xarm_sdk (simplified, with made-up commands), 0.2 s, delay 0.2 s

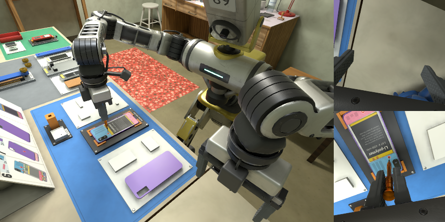R 458 -166 101, 0 0 -100, 29 96 0, 13. L 450 250 177, 0 0 -100, 0 100 0, 110. Base. Camera 661 275 523, -56 -49 -66, -68 73 4
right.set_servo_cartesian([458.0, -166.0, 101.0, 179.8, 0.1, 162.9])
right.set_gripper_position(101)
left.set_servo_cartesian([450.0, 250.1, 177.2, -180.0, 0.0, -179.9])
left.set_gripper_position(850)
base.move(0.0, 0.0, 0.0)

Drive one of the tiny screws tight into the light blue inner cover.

right.set_servo_cartesian([458.3, -164.7, 99.5, 179.9, -0.1, 207.5])
right.set_gripper_position(0)
left.set_servo_cartesian([450.1, 250.2, 176.9, -180.0, 0.0, -179.9])
base.move(0.1, 0.1, 0.0)
